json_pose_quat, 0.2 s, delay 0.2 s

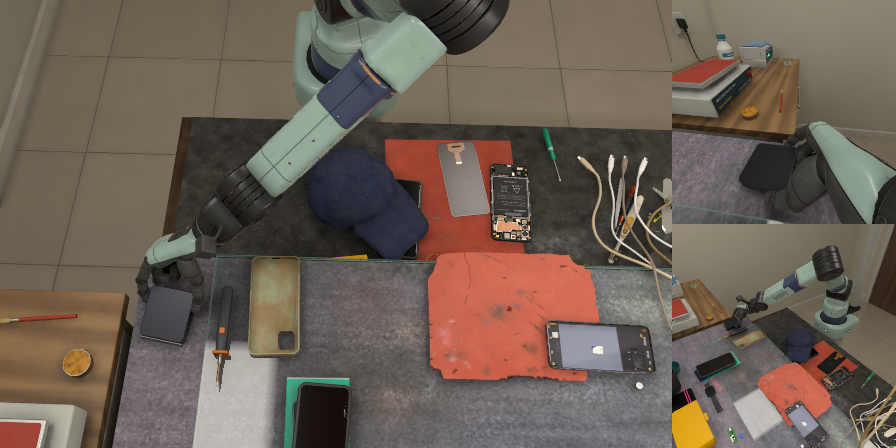R 548 -269 19, 57 -10 -82, -17 -98 0, 45, tips 15 6 125, 15 88 125, 6 45 63, -10 42 56, -22 42 51. Camera 869 3 975, -44 -1 -90, -3 100 0
{"arm": {"position": [0.548, -0.269, 0.019], "rotation": [0.026, 0.949, -0.083, 0.302], "gripper": 0.045, "thumb": [0.015, 0.006, 0.125], "index": [0.015, 0.088, 0.125], "middle": [0.006, 0.045, 0.063], "ring": [-0.010, 0.042, 0.056], "little": [-0.022, 0.042, 0.051]}}

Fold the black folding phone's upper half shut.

{"arm": {"position": [0.545, -0.269, 0.007], "rotation": [0.025, 0.950, -0.084, 0.301], "gripper": 0.030, "thumb": [0.015, 0.020, 0.124], "index": [0.016, 0.073, 0.124], "middle": [0.006, 0.045, 0.062], "little": [-0.021, 0.042, 0.052]}}
